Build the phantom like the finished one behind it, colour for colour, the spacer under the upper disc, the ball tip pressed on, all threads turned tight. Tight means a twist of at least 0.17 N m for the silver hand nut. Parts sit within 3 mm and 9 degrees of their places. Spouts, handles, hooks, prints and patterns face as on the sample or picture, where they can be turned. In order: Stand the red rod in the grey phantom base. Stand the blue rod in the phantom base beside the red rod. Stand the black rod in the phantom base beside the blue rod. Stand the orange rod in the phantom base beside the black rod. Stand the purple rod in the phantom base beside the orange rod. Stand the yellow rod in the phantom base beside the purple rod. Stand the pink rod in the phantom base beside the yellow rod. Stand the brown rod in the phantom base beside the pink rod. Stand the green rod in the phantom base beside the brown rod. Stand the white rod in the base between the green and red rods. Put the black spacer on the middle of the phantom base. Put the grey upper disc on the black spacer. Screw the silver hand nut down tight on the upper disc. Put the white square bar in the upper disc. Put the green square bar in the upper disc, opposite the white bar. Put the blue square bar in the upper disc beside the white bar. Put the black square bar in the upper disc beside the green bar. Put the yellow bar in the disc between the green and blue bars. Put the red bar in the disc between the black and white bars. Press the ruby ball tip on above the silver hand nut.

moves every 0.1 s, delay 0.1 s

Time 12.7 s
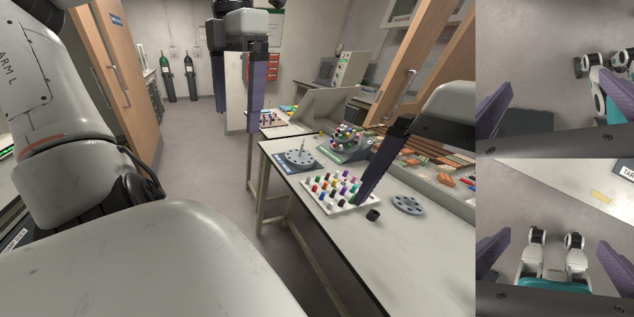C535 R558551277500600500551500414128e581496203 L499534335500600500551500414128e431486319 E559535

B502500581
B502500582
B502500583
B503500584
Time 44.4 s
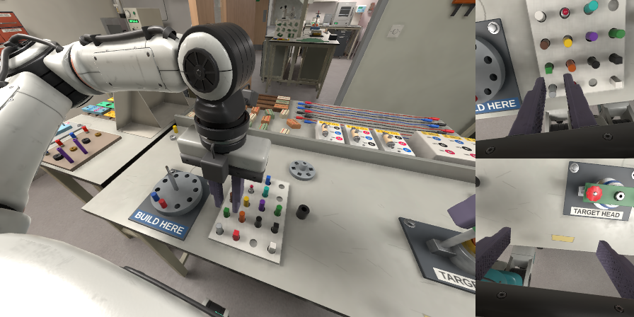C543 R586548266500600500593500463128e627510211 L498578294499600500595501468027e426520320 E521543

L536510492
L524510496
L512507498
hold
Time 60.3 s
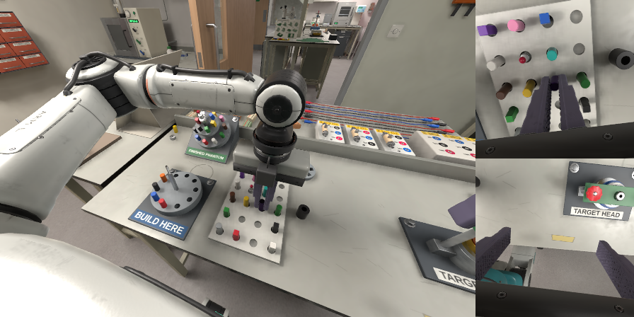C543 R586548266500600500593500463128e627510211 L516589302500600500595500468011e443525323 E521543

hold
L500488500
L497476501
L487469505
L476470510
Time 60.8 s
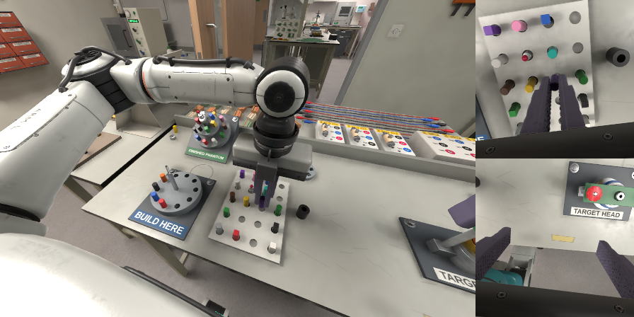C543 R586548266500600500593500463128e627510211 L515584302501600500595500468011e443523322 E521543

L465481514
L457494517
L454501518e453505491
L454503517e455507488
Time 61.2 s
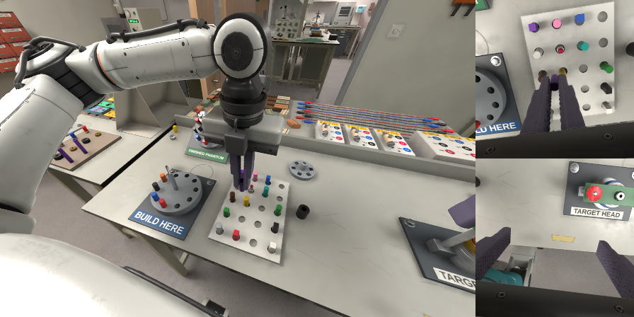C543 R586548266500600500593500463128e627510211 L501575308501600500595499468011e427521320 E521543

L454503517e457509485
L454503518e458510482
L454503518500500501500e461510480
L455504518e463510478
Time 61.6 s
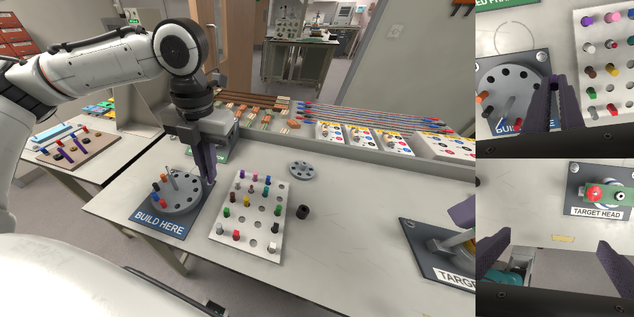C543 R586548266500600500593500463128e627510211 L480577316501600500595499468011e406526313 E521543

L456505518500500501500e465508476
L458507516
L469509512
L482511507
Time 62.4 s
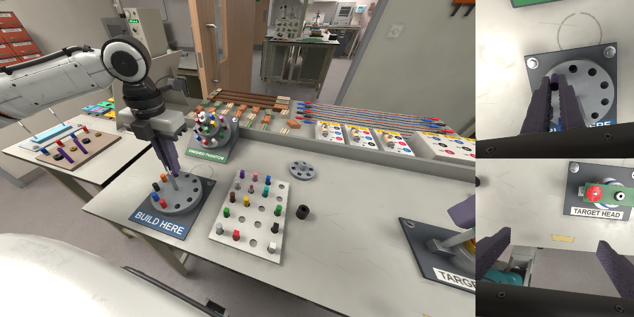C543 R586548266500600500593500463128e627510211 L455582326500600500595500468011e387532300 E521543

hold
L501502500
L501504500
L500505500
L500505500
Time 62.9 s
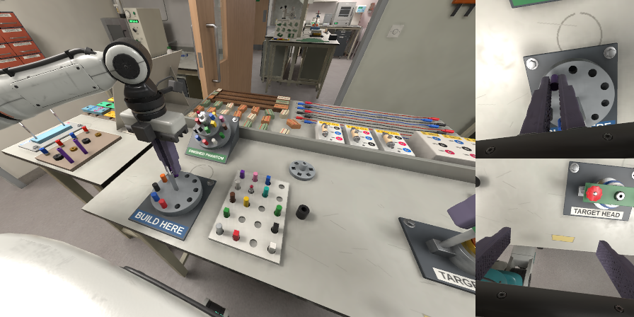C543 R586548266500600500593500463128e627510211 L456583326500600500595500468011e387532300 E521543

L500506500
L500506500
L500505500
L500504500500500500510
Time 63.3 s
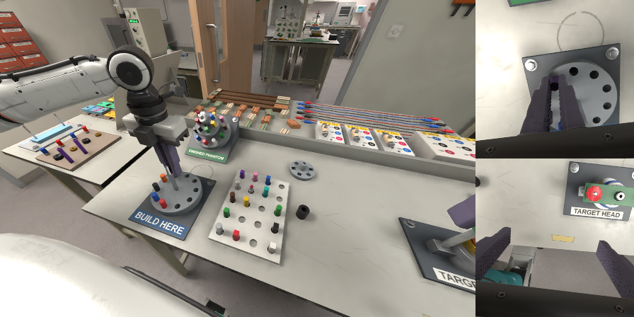C543 R586548266500600500593500463128e627510211 L456586326500600500595500468011e387533299 E521543

L500502500500500500509
L500501500
hold
hold
hold
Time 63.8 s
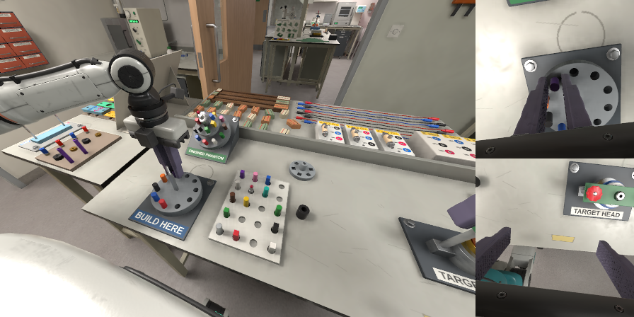C543 R586548266500600500593500463128e627510211 L456587326500600500595500468020e387533299 E521543

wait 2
L500487500
L502474499
L511468497
L522470493500500500507
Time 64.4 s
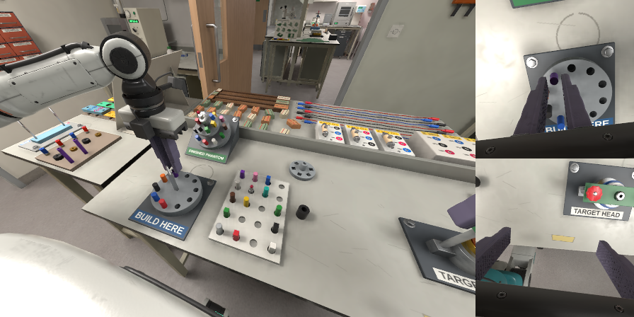C543 R586548266500600500593500463128e627510211 L457579325500600500595500468020e387532300 E521543

L534484487e526486520
L543500482e530489522
L546508480e535492523
L546509480
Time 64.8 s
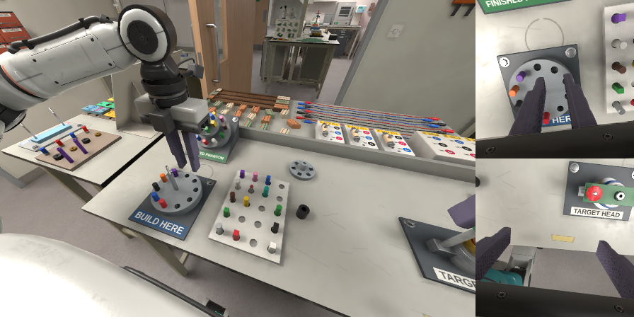C543 R586548266500600500593500463128e627510211 L473574319500600500595500468027e398526309 E521543

L546508480
L546507479
L546508480
L543509481
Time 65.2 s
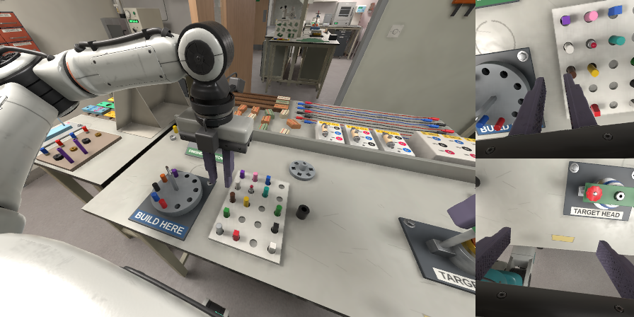C543 R586548266500600500593500463128e627510211 L493578310499600500595501468027e417524318 E521543

L533510485e534496506
L521509491
L510505496
hold
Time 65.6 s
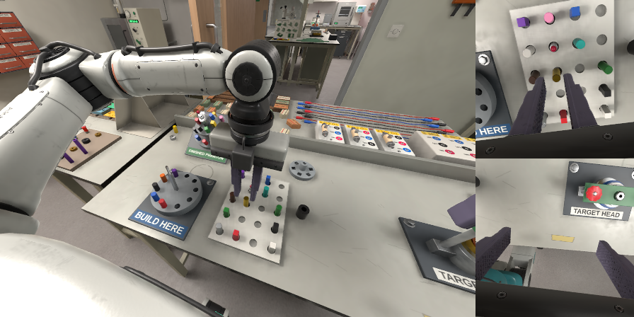C543 R586548266500600500593500463128e627510211 L506582304499600500595501468027e433522321 E521543

hold
hold
L500508501
L500517501
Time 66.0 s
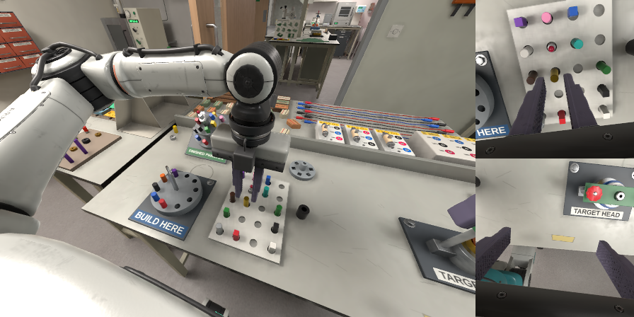C543 R586548266500600500593500463128e627510211 L506582304500600500595500468027e433523322 E521543

L500518501
L500514500
L500507500
L500502500
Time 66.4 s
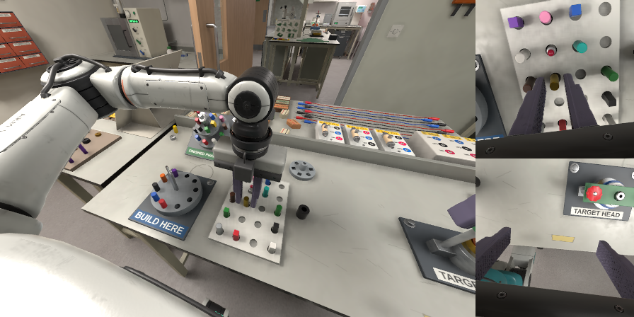C543 R586548266500600500593500463128e627510211 L506589304500600500595500468027e433526322 E521543

hold
L500500500500500500479
hold
hold
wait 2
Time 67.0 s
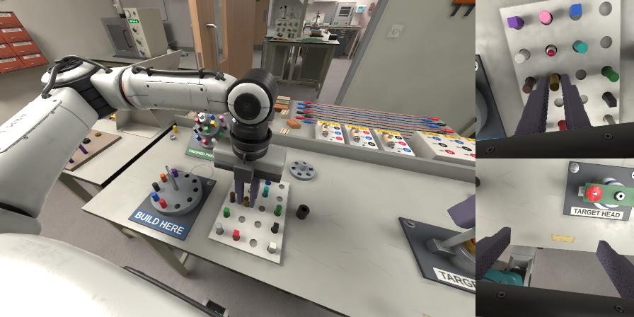C543 R586548266500600500593500463128e627510211 L506589304500600500595500468012e433526322 E521543

hold
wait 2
L500486500
L497472502
L486465507
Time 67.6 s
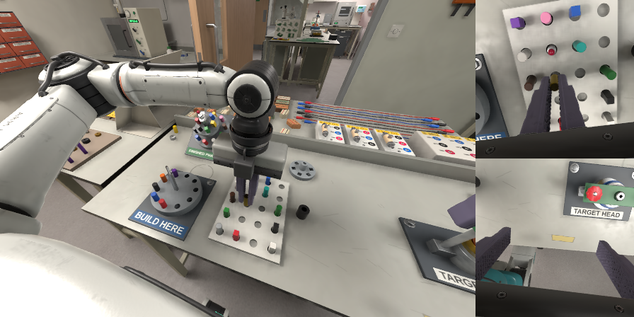C543 R586548266500600500593500463128e627510211 L506585304500600500595500468011e433525322 E521543

L474467513
L462482518
L454498522
L452505524
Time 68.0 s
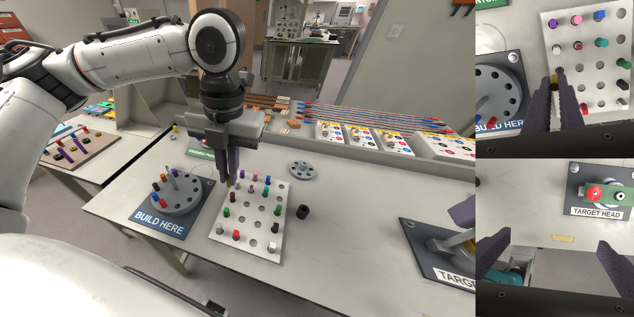C543 R586548266500600500593500463128e627510211 L493575311501600500595499468011e422522319 E521543

L452507524e455510481
L452509524e458509478
L455510522
L467512516
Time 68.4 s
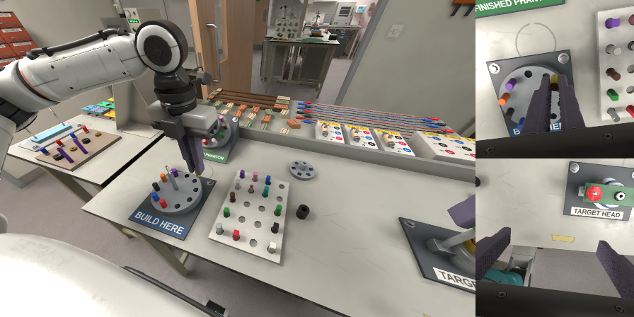C543 R586548266500600500593500463128e627510211 L471578322501600500595499468011e401527311 E521543

L480513510
L491509505
hold
L500500500
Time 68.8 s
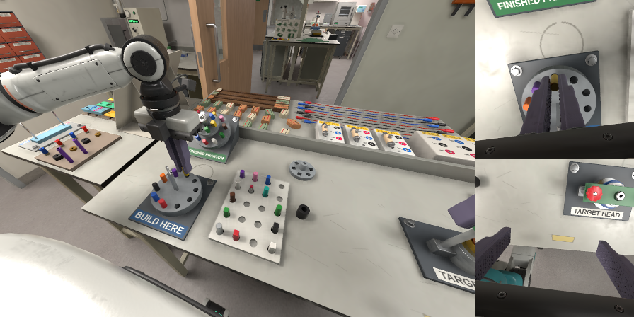C543 R586548266500600500593500463128e627510211 L463582325500600500595500468011e393531305 E521543

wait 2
L500502500
L501504500
L501505500
L500505500
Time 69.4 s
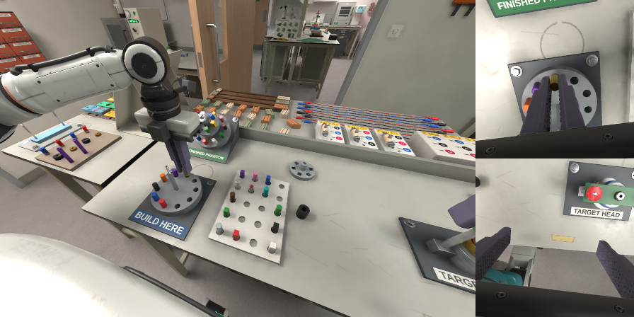C543 R586548266500600500593500463128e627510211 L464583326500600500595500468011e393531305 E521543

L500505500
L500505500
L500505500
L500505500500500500510
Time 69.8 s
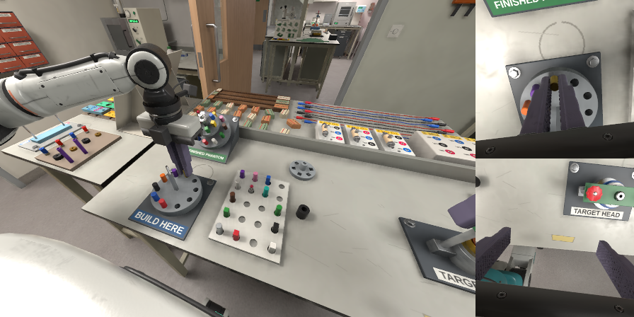C543 R586548266500600500593500463128e627510211 L464585325500600500595500468011e393532305 E521543

L500503500500500500509
hold
hold
hold
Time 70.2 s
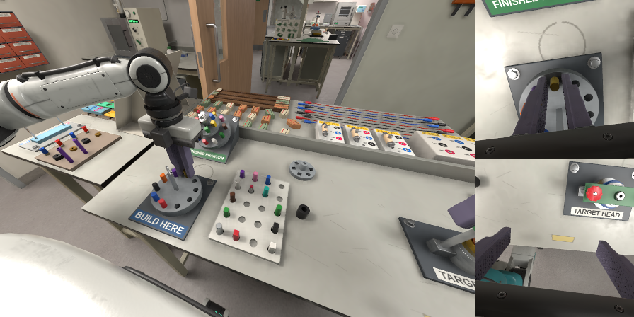C543 R586548266500600500593500463128e627510211 L464587325500600500595500468020e392532305 E521543

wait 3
L500489500
L502477500
L510468501
L520467500500500500507
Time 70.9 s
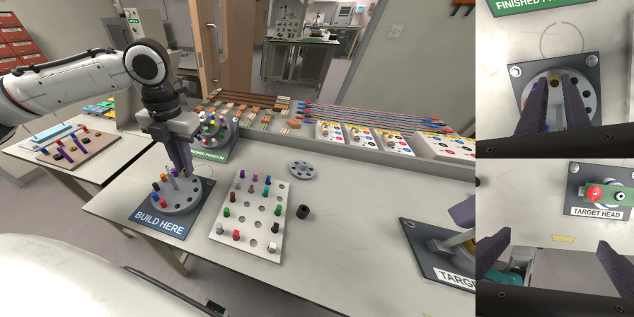C543 R586548266500600500593500463128e627510211 L464582325500600500595500468020e393531305 E521543

L533479500e530483518
L543495500
L547506500
L547510499
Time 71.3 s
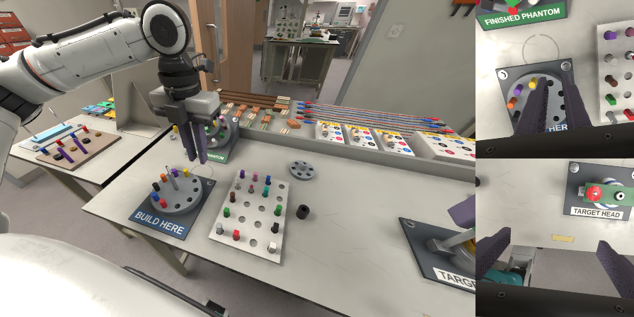C543 R586548266500600500593500463128e627510211 L478573326500600500595500468020e406524313 E521543

L546510499
L546510500
L546510500
L543510500
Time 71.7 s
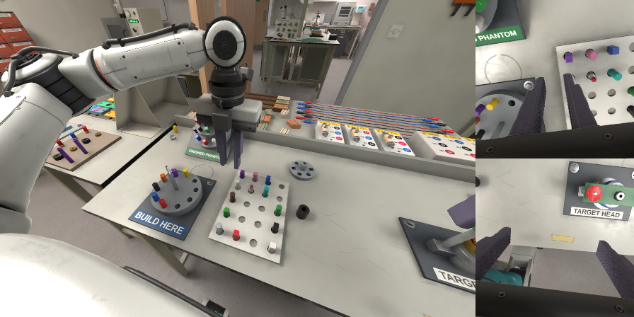C543 R586548266500600500593500463128e627510211 L498577325500600500595500468027e425524320 E521543

L531511500e527499503
L519510500e516499501
L509505500e508502501
hold
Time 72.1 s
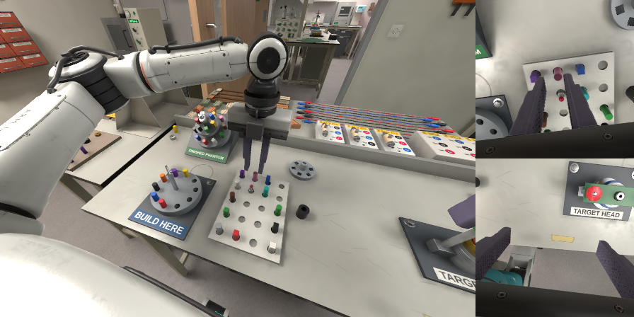C543 R586548266500600500593500463128e627510211 L513581325500600500595500468027e439524322 E521543

hold
hold
L500509500
L500517500
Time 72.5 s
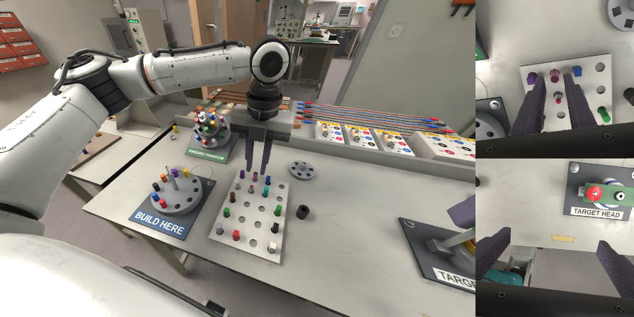C543 R586548266500600500593500463128e627510211 L514582325500600500595500468027e439525322 E521543

L500517500
L500513501
L500508500
hold
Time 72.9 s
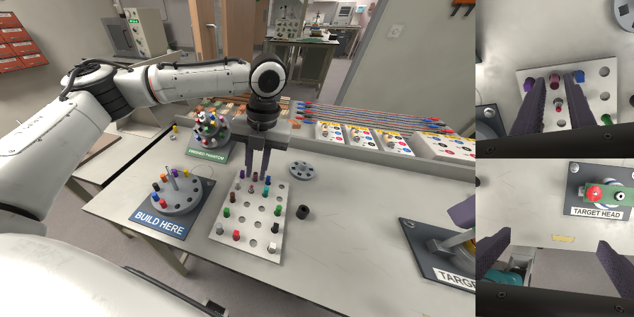C543 R586548266500600500593500463128e627510211 L514589325500600500595500468027e439529323 E521543

hold
L500500500500500500479
hold
hold
hold
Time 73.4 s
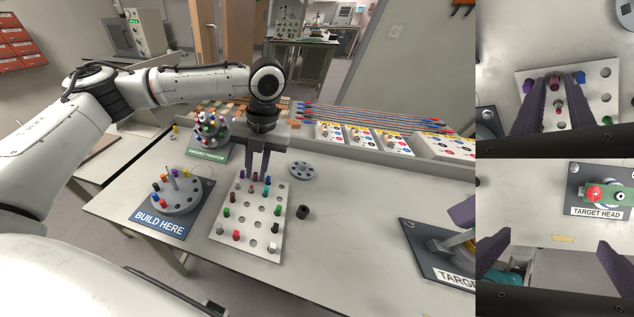C543 R586548266500600500593500463128e627510211 L514590325500600500595500468023e439529323 E521543

hold
hold
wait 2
L499488500
L496476500
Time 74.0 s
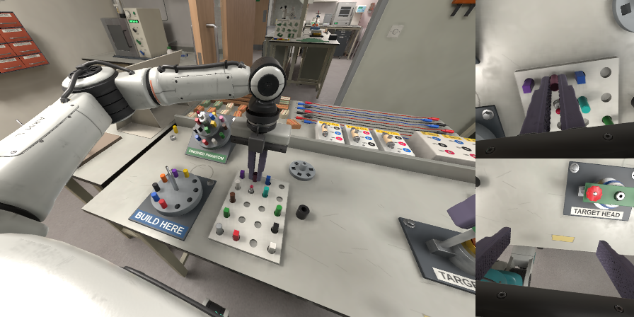C543 R586548266500600500593500463128e627510211 L514589325500600500595500468011e439529323 E521543

L484472498
L469475497
L459485496e462494493
L453496495e456499490
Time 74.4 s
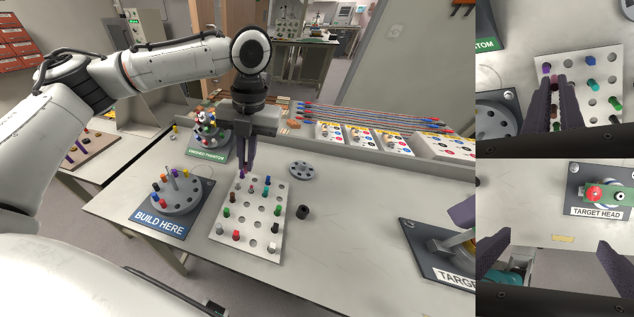C543 R586548266500600500593500463128e627510211 L504578324501600500595499468011e432525322 E521543

L451502495e455503487
L452503495
L453504495
L456506495
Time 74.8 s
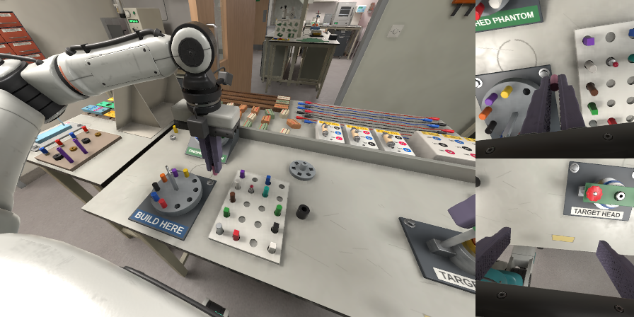C543 R586548266500600500593500463128e627510211 L483578322501600500595499468011e411525316 E521543

L467510496
L481511498
L492507500
L498502500
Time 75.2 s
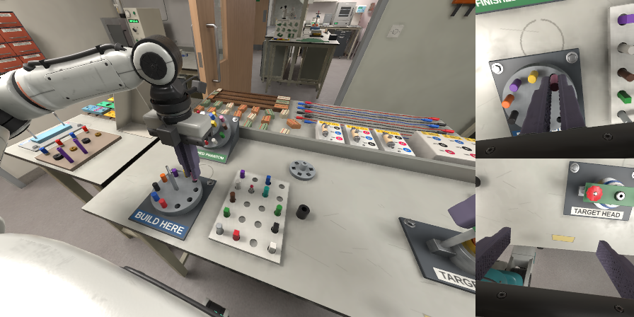C543 R586548266500600500593500463128e627510211 L470582321501600500595499468011e398529309 E521543

hold
hold
L500501500
L500502500
L500504500
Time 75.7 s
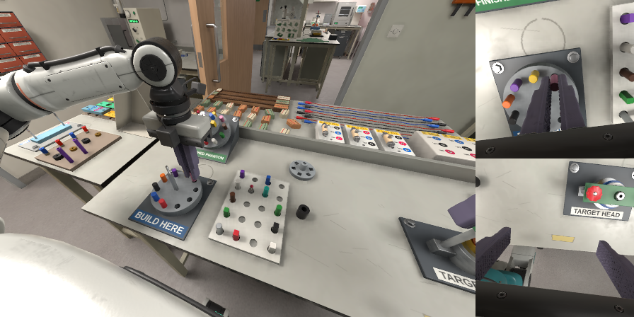C543 R586548266500600500593500463128e627510211 L470583321500600500595500468011e397530308 E521543

L500505500
L500506500
L500505500
L500505500
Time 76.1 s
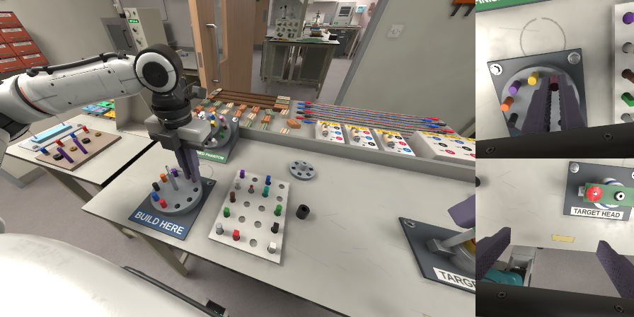C543 R586548266500600500593500463128e627510211 L470585321500600500595500468011e397530308 E521543

L500505500
L500504500500500500510
L500503500
hold
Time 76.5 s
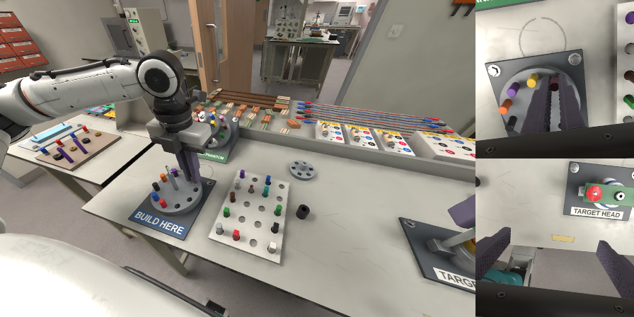C543 R586548266500600500593500463128e627510211 L470587321500600500595500468011e397531308 E521543

hold
L500500500
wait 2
L500488500
L502475499
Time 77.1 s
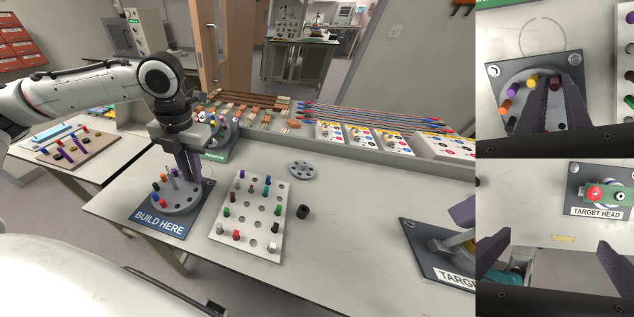C543 R586548266500600500593500463128e627510211 L470587321500600500595500468021e397531308 E521543

L512467495
L523468489500500500506e524479512
L534484484
L541502480
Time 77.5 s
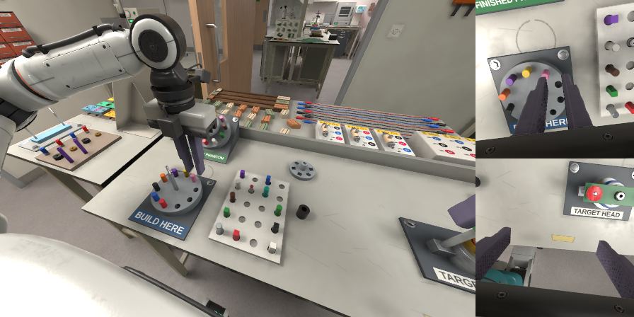C543 R586548266500600500593500463128e627510211 L475574318500600500595500468021e403525311 E521543

L543513479
L539516481
L528516487
L516515492
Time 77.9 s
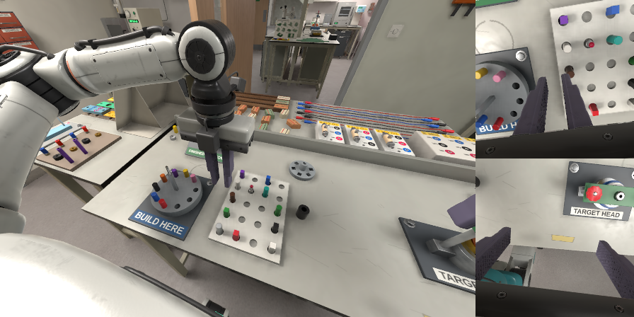C543 R586548266500600500593500463128e627510211 L493578309500600500595501468021e420523319 E521543

L506509497
L501503499
hold
hold
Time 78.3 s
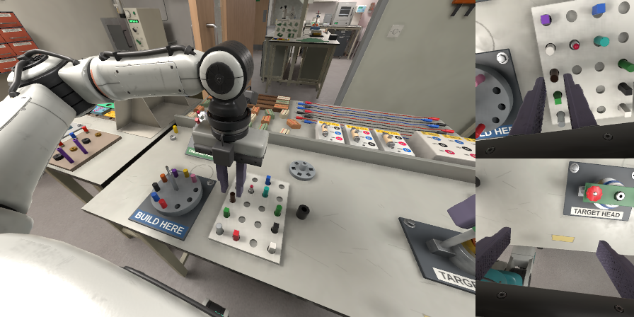C543 R586548266500600500593500463128e627510211 L497582307500600500595500468027e424525320 E521543

hold
hold
L500509501
L500517501
L500517501
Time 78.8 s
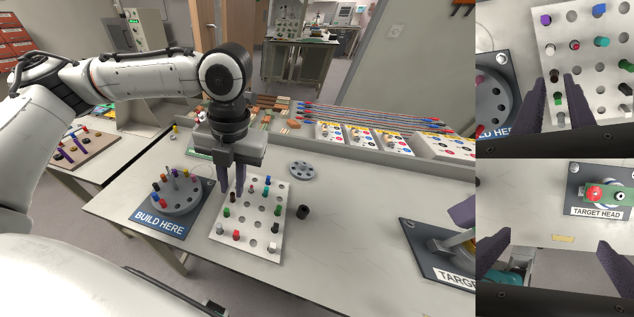C543 R586548266500600500593500463128e627510211 L497584308500600500595500468027e424526320 E521543

L500513501
L500508500
hold
hold
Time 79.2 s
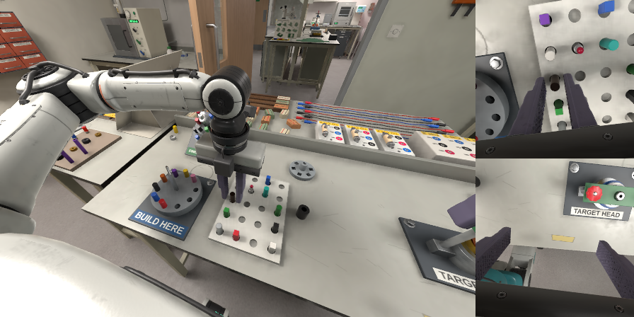C543 R586548266500600500593500463128e627510211 L497590308500600500595500468027e423529321 E521543

L500499500500500501479
hold
L500500500
hold
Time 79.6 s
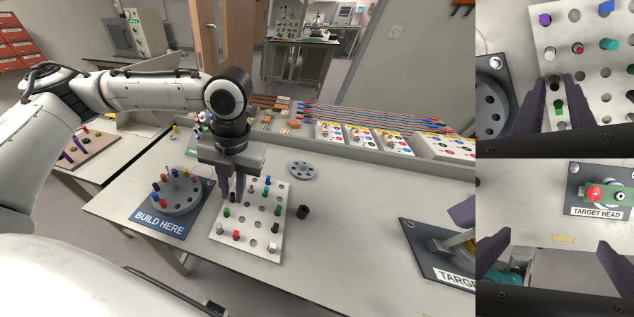C543 R586548266500600500593500463128e627510211 L497590308499600500595501468019e424528321 E521543

hold
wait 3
L499487500
L495474501
L480472504e479487492
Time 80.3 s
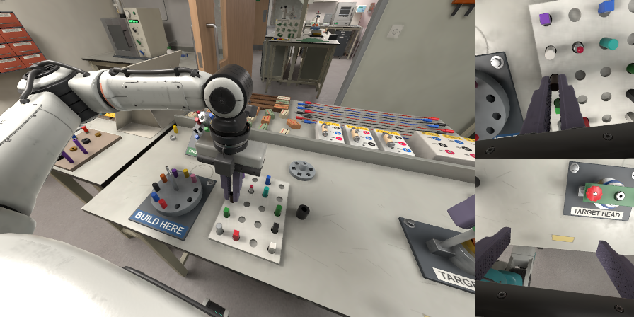C543 R586548266500600500593500463128e627510211 L497587308499600500595501468011e424527320 E521543

L464478508e462491486
L455490510
L453502510
L465510507
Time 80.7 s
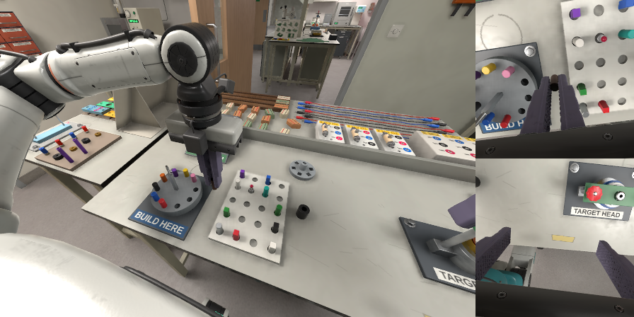C543 R586548266500600500593500463128e627510211 L483578311500600500595500468011e410524315 E521543

L479513504
L491508502
L497502501
hold
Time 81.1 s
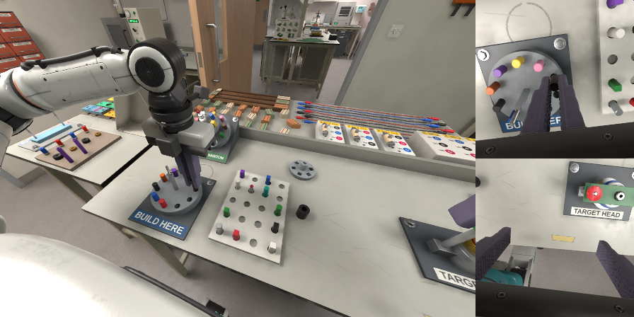C543 R586548266500600500593500463128e627510211 L473582313500600500595500468011e399528309 E521543

hold
L501501500
L501503500
L500504500
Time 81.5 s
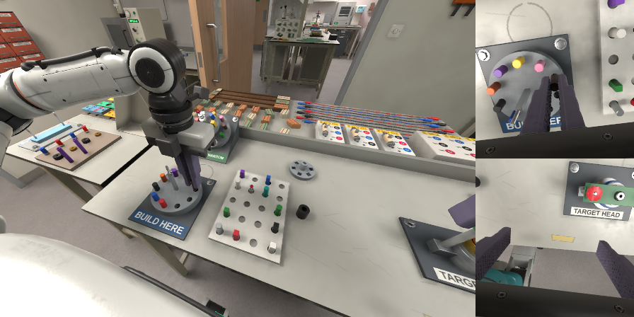C543 R586548266500600500593500463128e627510211 L472582313499600500595501468011e399528309 E521543

L500505500
L500505500500500499500
L500505500
L500505500
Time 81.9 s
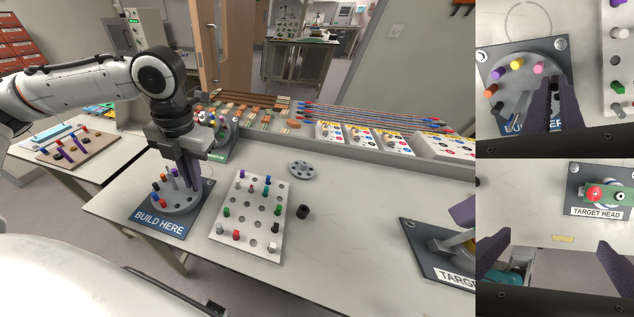C543 R586548266500600500593500463128e627510211 L472584313500600500595500468011e399529309 E521543

L501505500
L500505500500500500510
L500503500
hold
